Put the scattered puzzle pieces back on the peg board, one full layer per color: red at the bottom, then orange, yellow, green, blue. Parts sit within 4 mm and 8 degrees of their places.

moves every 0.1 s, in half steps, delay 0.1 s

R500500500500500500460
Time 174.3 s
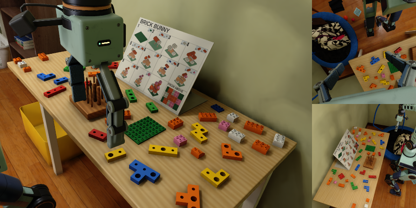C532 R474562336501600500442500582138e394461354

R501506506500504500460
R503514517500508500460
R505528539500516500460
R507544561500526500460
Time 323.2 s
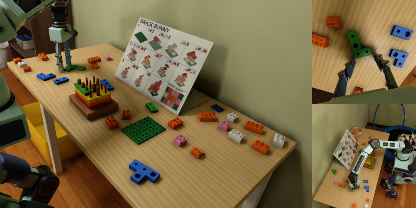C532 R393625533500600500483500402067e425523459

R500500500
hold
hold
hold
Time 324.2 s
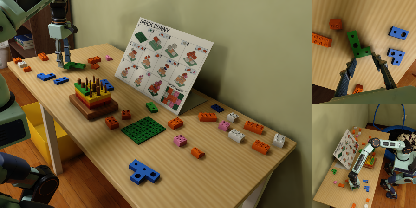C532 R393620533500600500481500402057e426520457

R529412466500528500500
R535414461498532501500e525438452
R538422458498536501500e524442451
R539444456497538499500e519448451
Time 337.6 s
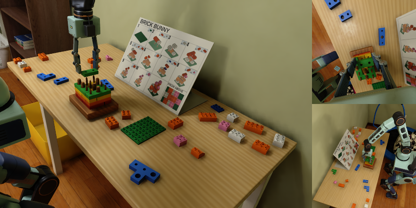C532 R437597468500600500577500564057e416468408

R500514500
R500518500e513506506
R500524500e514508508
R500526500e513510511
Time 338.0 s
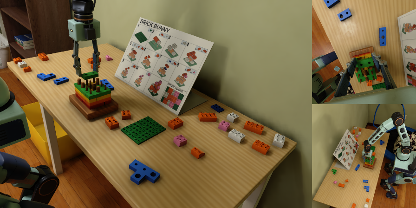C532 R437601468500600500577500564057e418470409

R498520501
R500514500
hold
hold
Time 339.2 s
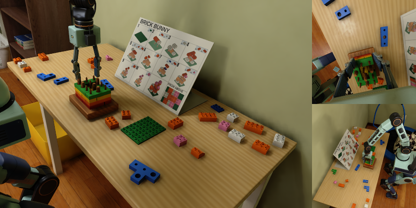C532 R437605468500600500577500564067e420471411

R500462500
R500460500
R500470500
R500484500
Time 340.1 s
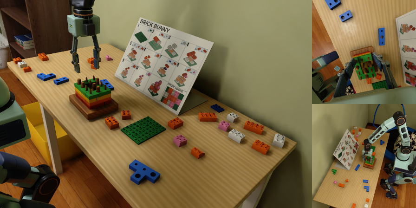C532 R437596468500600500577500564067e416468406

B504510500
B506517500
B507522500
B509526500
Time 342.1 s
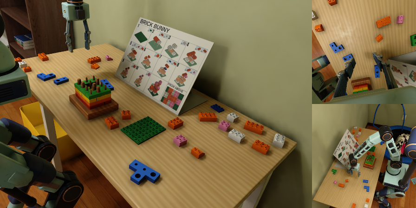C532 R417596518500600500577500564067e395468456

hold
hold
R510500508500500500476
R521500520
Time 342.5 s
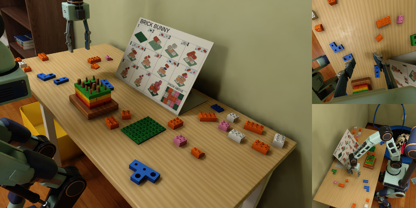C532 R417596518500600500577500564067e396468456

R539504537500498500500
R555510553500496500500
R567518565500496500500
R572524569500496500500
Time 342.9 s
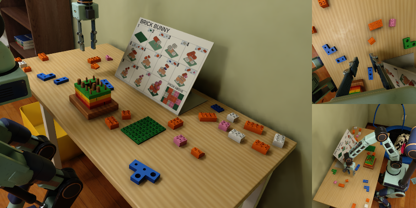C532 R427597527499600500576501566043e401472462

R572526569502496499500
R571530567502496499500
R572530566e549562547
R575532570502496499500e549570547
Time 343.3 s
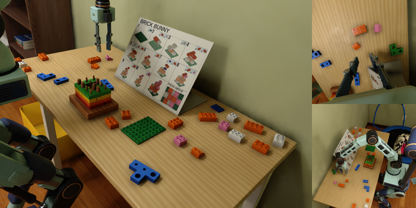C532 R442603542499600499574501568043e412484474

R575532570e543576549
R571530567502496496500e536578548
R568528566502496496500
R562526561
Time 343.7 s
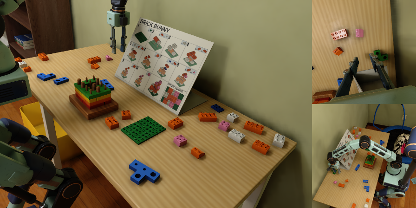C532 R458610557499600499572501570043e422501485

R546520545502498499500
R525512527
R513504513
R507500508
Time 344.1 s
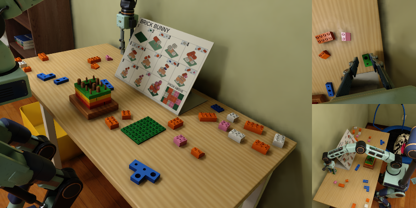C532 R466613565499600499571501571043e426516492

R504500502
hold
hold
hold
R499504498
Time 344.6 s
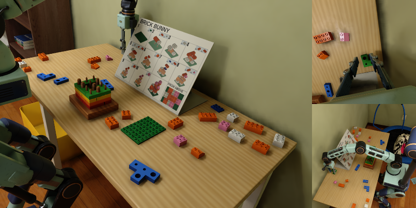C532 R467613566500600500571500571043e426517493

R498512497
R500524496
R501536497
R500544500
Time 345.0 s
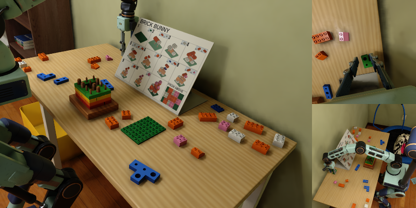C532 R467617565500600500571500571043e427517493

R498542501502498499494
R500530500
R500514500500500500500
hold
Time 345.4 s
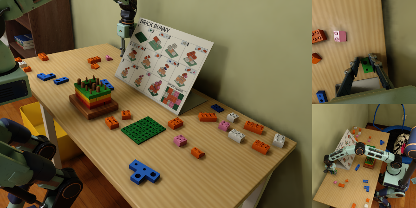C532 R467625565500600500570499571037e427521494

hold
R500500500500500500483
hold
hold
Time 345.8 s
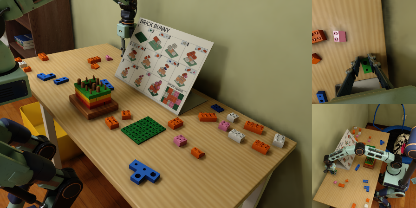C532 R467625565500600500570500571028e427522494

hold
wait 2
R500490500
R500476500
R493450497500504500500
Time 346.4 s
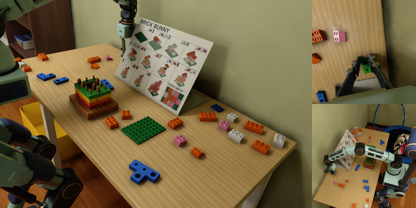C532 R467624565500600500570500571028e427521494

R484430489500508500500
R468416477500516500500
R456416466500524500500e472412461
R448418457498528501500e466410455
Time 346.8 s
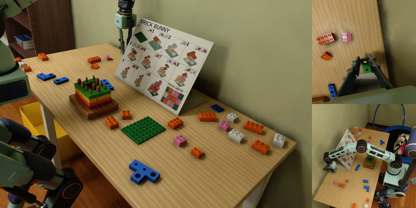C532 R463610563500600501575499566028e424509490

R444424450498532501500e460414454
R443434441498534501500
R446450434497536502500
R454470427497538502500
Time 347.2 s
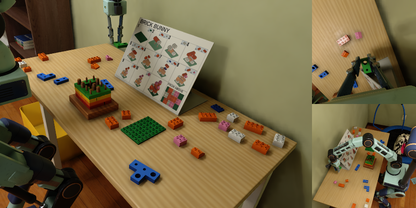C532 R451594552501600501588499547028e415489479

R460488422498538501500
R468496416498538501500
R477498416498536501500
R486500415498536501500
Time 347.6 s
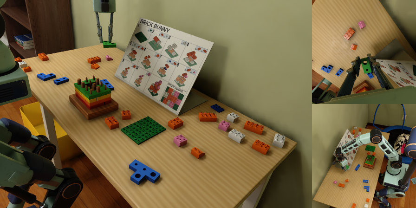C532 R442590535501600501598499520028e405477468

R495500414498538501500
R502500415498538501500
R507500411498538501500
R512498411498536501500
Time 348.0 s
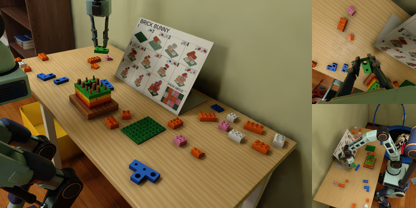C532 R441590517500600501600500492028e399470458

R514498415498536501500
R518500414498538501500
R518500414497538499500
R520500418499536498500
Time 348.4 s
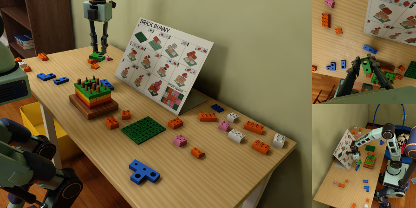C532 R444590498500600501594501465028e395466449

R522500417499536498500
R521504415498536501500
R519508416498536501500
R516518422498534501500
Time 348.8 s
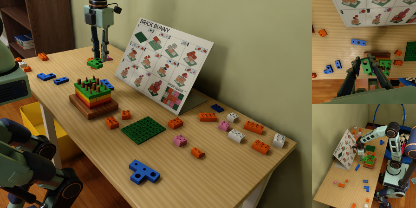C532 R449591479500600501580501440028e392464443

R512526434497530499500
R506524456497518499500
R503516475499510498500
R503510489
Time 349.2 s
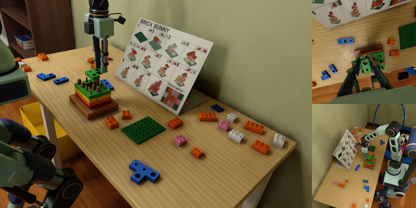C532 R451595466500600500567500425028e394464441

R501504497500502500500
R500502500
hold
hold
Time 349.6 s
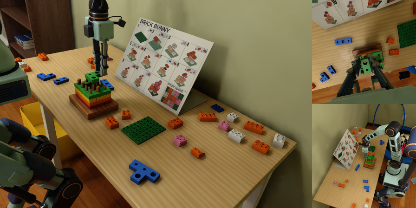C532 R452597464500600500564500423028e395464441

hold
R502502499
R501506497
R501508497
R500510500
R500514500
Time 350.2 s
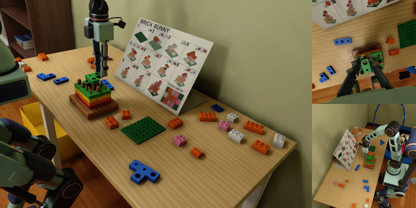C532 R452598463500600500564500423028e395465441

R500518500
R500524500
R500526500e521508504
R500522500e520506502
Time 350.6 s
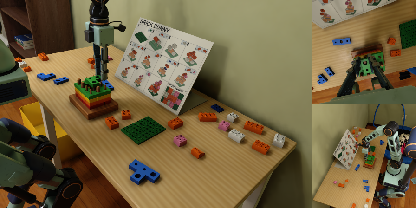C532 R452602463500600500564500423028e398466443

R500514500
hold
hold
hold
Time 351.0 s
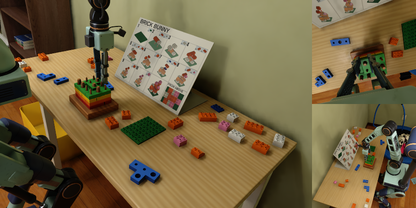C532 R452605463500600500564500423028e401467444

hold
R500500500500500500510
R500500500500500500509
hold
hold
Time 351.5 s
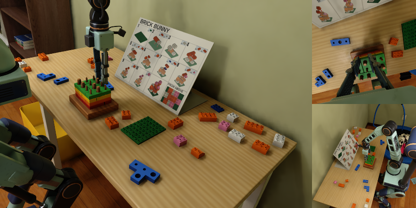C532 R452605463500600500564500423036e401467444

hold
R500494500
R500484500
R500468500
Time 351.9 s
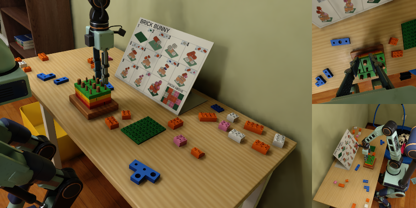C532 R452604463500600500564500423037e401467444

R500458500
R500464500
R500480500
R500492500
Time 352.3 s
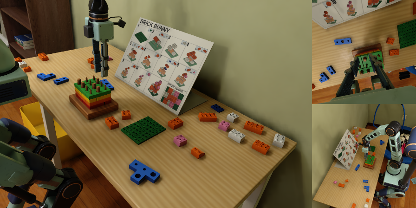C532 R452597463500600500564500423037e395464441

hold
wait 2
B500499500
B499496500
B498492500
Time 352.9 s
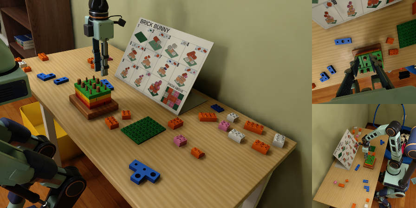C532 R452596463500600500564500423037e394464440

B497488499
B496484499
B495480499
B494477500
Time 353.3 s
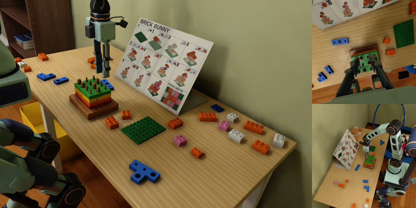C532 R454596459500600500564500423037e397464436

B494474499
B493471499
B492468499
B492466499
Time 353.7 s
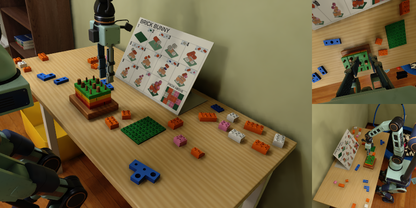C532 R460596449500600500564500423037e402464426

B492465498
B491463498
B490462499
B490461499
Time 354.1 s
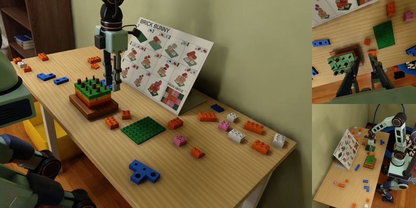C532 R467596434500600500563500423037e410464412

B491463499
B491463498
B491464498
B491464499
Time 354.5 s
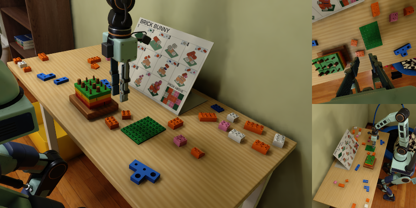C532 R475596419500600500563500423037e418464396

B492465499
B492468499
B493472499
B494474499
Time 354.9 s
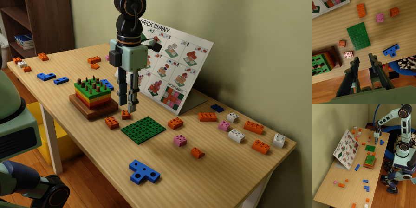C532 R483596405500600500563500422037e425464383

B495478499
B495481499
B496484500
B497487500
